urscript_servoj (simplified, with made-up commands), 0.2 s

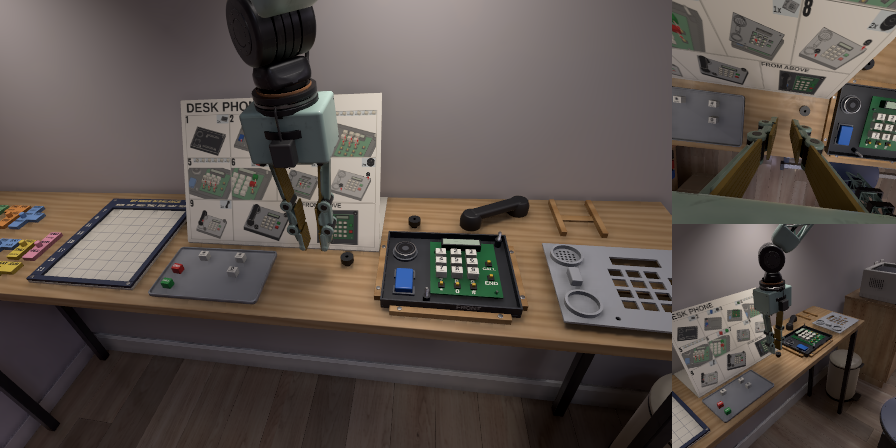R joints 43 51 89 -1 41 48, 660 -589 92, -2 1 -100, -100 1 2, 26. Torso joints 158. Camera 480 -83 520, 21 -77 -61, -98 -18 -11
servoj([0.7480, 0.8856, 1.5591, -0.0127, 0.7138, 0.8445])
rq_move(217)
set_torso([0.158])

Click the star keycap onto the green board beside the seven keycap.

servoj([0.7110, 0.9314, 1.4445, -0.0004, 0.7631, 0.8711])
